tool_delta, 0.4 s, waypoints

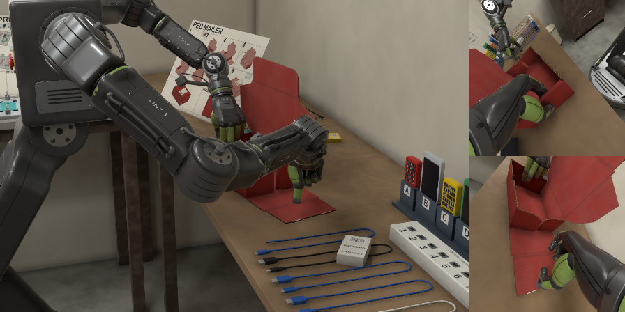R 134 639 1451, -3 100 8, 10 -8 99, 25, tips 16 19 107, 17 75 108, 6 43 74, -10 40 66, -21 39 59. L -33 628 1732, -1 100 0, -33 0 94, 3, tips 17 -38 123, 23 -57 124, 8 -55 122, -10 -43 56, -22 -42 51. Base. Camera 1471, 0 35 94, 100 1 0

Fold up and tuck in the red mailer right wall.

R492483514498502465501t500499500i500500500m500500500r500500500l500500500 L502500504500500501497t497467482i497518491m497512493r500500500l500500501 B500500500
